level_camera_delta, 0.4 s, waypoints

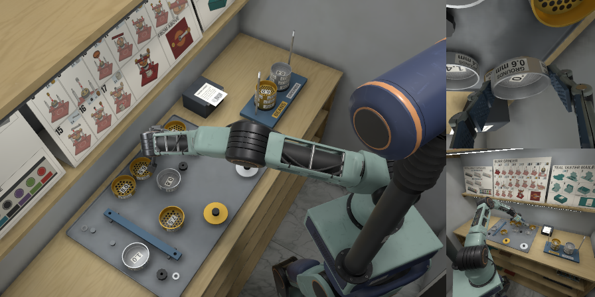R -213 1175 897, -6 77 64, -100 0 -8, 78. Base. Camera 1252, 0 81 59, 100 0 0

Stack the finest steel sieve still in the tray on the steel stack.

R628430527500518499494 B500500500
